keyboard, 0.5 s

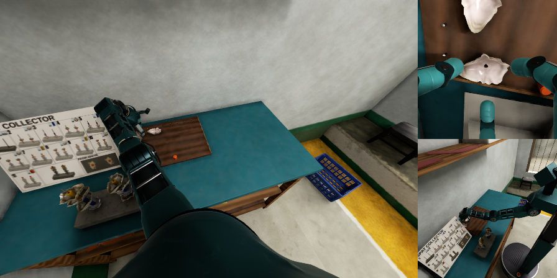R -389 550 515, -7 99 9, -7 9 -99, 59, tips 0 -38 153, 33 19 152, -33 19 152. Base. Camera 626, 0 77 64, 100 0 0

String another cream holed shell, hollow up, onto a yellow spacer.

> a3 f4 s6 i1 e10 j2
